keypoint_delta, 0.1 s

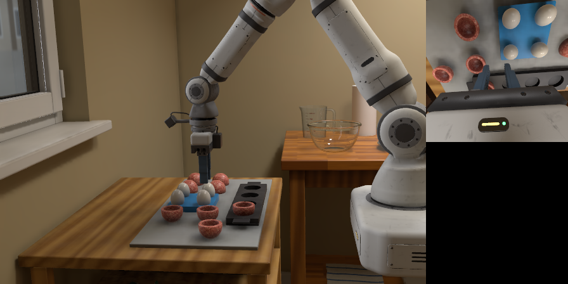R -33 330 1318, -1 100 1, 16 0 99, 30. Base. Camera 440, -1 18 98, 100 4 0

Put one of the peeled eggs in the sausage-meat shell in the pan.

R498498502497501479503500520 B500500500
